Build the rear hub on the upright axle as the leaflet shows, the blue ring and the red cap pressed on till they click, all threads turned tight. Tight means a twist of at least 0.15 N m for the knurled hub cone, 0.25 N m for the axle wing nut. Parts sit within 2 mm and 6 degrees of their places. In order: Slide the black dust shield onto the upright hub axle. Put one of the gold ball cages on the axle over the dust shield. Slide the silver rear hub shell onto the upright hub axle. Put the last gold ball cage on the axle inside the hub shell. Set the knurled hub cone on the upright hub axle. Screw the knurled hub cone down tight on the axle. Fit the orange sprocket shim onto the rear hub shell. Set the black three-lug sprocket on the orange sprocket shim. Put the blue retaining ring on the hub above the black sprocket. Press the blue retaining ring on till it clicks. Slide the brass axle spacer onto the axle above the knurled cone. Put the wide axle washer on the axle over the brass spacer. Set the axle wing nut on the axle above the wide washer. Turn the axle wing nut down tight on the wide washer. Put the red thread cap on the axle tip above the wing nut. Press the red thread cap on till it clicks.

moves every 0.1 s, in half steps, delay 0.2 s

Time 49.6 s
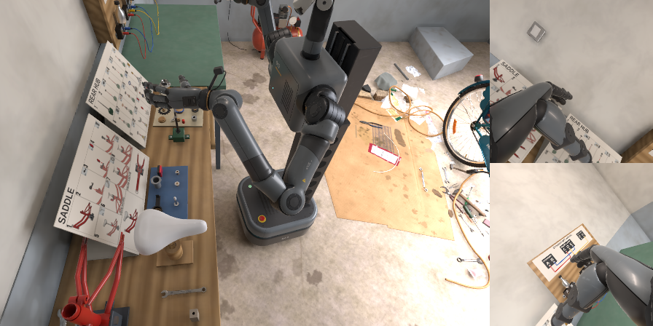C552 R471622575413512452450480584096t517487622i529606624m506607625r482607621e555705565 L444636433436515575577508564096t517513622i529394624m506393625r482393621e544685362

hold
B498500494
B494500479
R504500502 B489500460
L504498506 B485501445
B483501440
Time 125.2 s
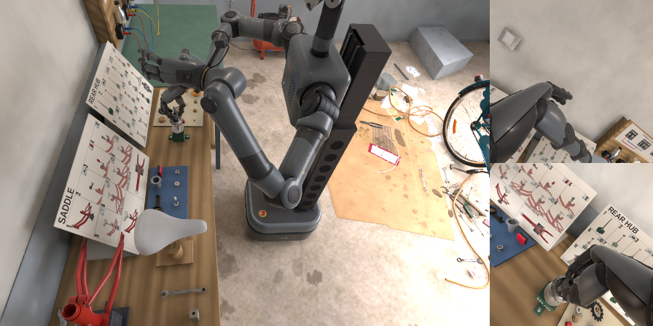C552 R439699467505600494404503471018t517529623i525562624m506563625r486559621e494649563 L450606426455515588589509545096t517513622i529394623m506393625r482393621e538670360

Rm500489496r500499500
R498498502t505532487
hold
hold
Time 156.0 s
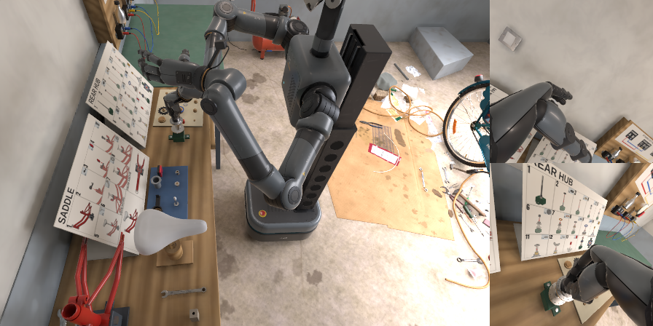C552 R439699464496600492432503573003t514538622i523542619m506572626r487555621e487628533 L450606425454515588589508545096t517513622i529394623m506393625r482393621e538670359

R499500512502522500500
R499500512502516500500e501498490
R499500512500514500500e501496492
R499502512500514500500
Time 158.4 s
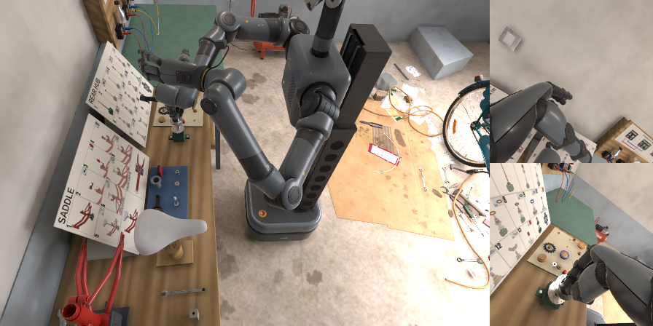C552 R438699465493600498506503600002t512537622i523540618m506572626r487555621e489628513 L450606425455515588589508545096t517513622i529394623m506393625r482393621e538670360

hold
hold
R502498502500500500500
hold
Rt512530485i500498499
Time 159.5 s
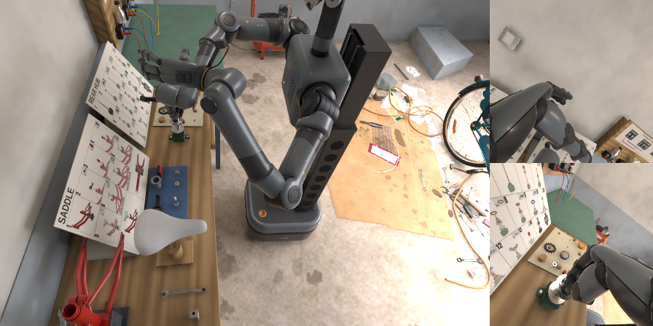C552 R438699465493600498505503600004t512536622i523541617m506574626r487555621e490628513 L450606425455515588589508545096t517513622i529394623m506393625r482393621e538670360

R502498502i501506502m500502500r500503500
Rt502491501i502518505m500505499r499509500
Rt504489501i502526507m500506498r499511500
Rt504491501i503536509m500504499
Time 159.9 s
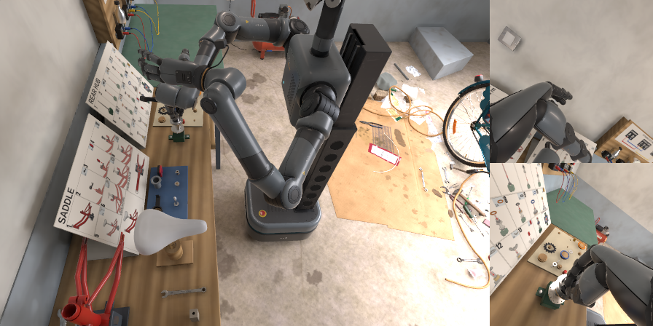C552 R438699465493600498505503600010t510532622i523542616m506576626r486558621e489628512 L450606425455515588589508545096t517513622i529394623m506393625r482393621e538670360

Rt503495500i503538508m500501499r499508500
R501500516500498500500i504541508 L501498508
R500502524500486500500t502499500i504544506m500496499r500503500e500478520 L501498512
R502502530502474500500t502500501i504545505e502464524
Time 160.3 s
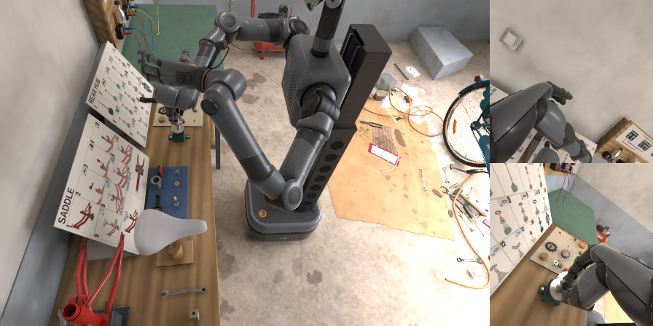C552 R438699462493600497504503600029t515522623i524552618m506584625r485570621e489628512 L450606424454515588589508545096t517513622i529394623m506393625r482393621e539670359

R506506529502468498500i504545503m500495499e500470528 L501496512
R503500508500464500500i500497500m500498500e500478526
R500498494500464498500t500501500i498479501m500498500e500484522 L500500494
R501500488500462498500i498476501m500497501 L503502488
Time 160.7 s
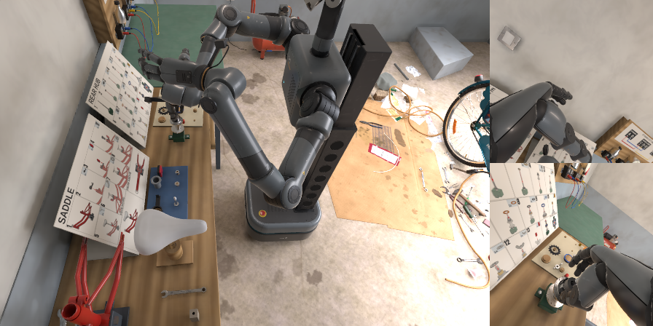C552 R438699468493600496485503599050t517522624i528598624m506579624r485571621e490621518 L450605427455516588589509544096t517513622i529394623m506393625r482393621e538670360

R501500490500462500500i499486500m500496500 L503500492
R502500498500464500500m500496500e498498530
R502498502500464500500m500496500
R502500502498464500500m500496500 L500500504
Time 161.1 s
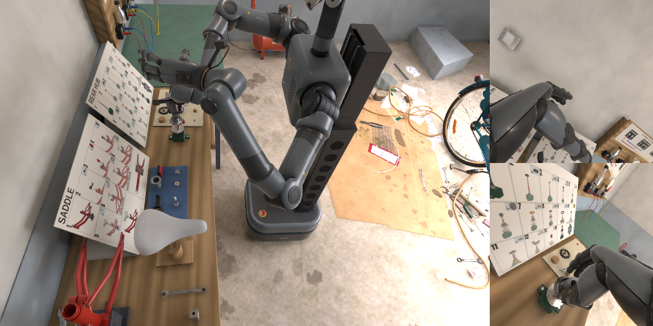C552 R439699465495600495458502591035t517522624i526572625m506576625r485571621e490620523 L450606425455515588589509545096t517513622i529394623m506393625r482393621e539670360

R502500502500464500500
R502500502500464500500 L500500500
R502500500500464500500
R502500500500464498500e504490528
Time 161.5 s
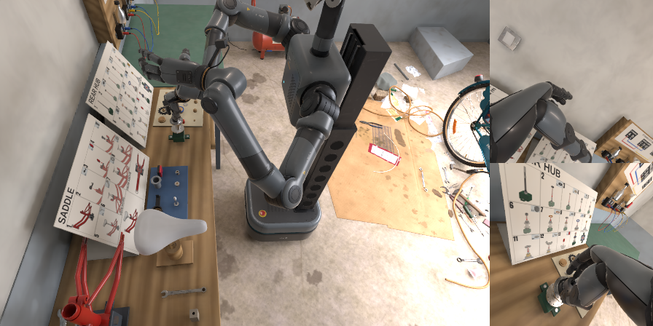C552 R439699466496600494435502576032t517523624i526571625m506571625r485571621e490618530 L450606425455515588589509545096t517513622i529394623m506393625r482393621e539670359

R502500502500464498500
R502500502498464500500
R504500500498464500500
R502500500500464500500e506492529
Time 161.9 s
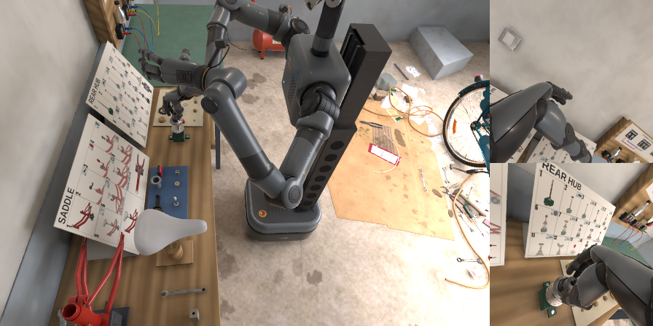C552 R439699466499600493417503555032t517523624i526571625m506571625r485571621e491616536 L450606425455515588589509545096t517513622i529394623m506393625r482393621e539670359

R502500500500464500500
R502500500500464500500
R502500502500464498500
R502502502500464498500
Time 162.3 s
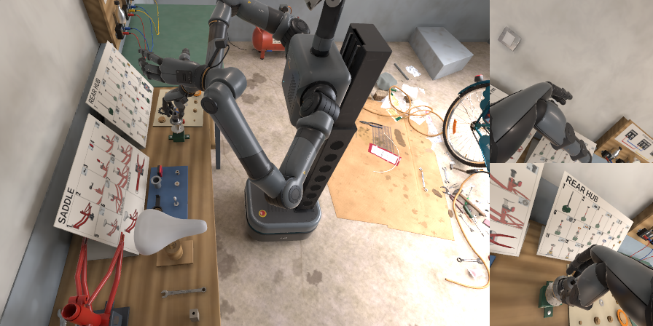C552 R440699466500600492405502531032t517523624i526571625m506571625r485571621e492615543 L450606425455515588589509545096t517513622i529394623m506393625r482393621e539670360

R502502502498464500500e510496529
R502500502498464500500
R502498500500464500500
R502500502500464498500
